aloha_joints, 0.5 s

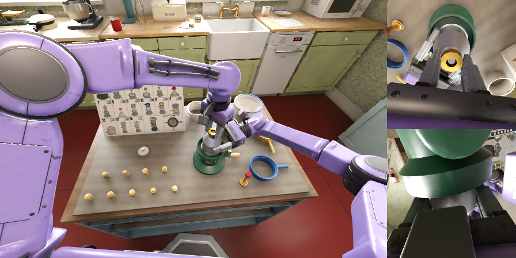R joints 76 41 82 79 146 86 -132, 479 -45 152, -39 91 -12, -92 -40 0, 72. L joints 135 -3 50 82 -11 -80 38, 479 -46 221, 0 0 -100, 65 76 0, 35. Torso joints 660. Base. Camera 127 5 642, 65 4 -76, 6 -100 0
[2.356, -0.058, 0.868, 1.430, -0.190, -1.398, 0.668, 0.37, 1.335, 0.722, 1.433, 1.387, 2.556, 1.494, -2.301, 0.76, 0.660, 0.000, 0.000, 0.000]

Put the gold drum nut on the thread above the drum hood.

[2.260, 0.012, 0.989, 1.431, -0.332, -1.478, 0.212, 0.27, 1.335, 0.722, 1.433, 1.387, 2.555, 1.495, -2.301, 0.66, 0.659, 0.000, 0.000, 0.000]
